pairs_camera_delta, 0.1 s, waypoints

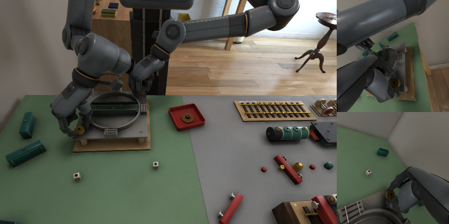R -253 44 533, -8 70 71, -75 42 -50, 8, tips 16 30 124, 25 64 124, 6 45 64, -14 43 56. L -95 -77 670, -8 70 71, 81 -37 45, 12, tips 17 -27 123, 25 -66 125, 6 -44 75, -13 -40 66. Base. Camera 510, 9 -70 -71

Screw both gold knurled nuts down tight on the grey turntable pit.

R: position x=-1 y=-1 z=+1 rotation rx=-0.7 ry=+5.9 rz=+6.8 grip=-8 thumb thumb_x=+2 thumb_y=+10 thumb_z=-2 index index_x=-1 index_y=-9 index_z=-3 middle middle_x=+0 middle_y=+0 middle_z=+0 ring ring_x=+0 ring_y=+0 ring_z=+0 | L: position x=+0 y=+1 z=+0 rotation rx=+0.4 ry=-7.1 rz=-6.8 grip=-5 thumb thumb_x=+0 thumb_y=-3 thumb_z=+0 index index_x=-1 index_y=+4 index_z=+0 middle middle_x=+0 middle_y=+0 middle_z=+0 ring ring_x=+0 ring_y=+0 ring_z=+0 | base forward=+0 left=+0 turn_left=+0.0
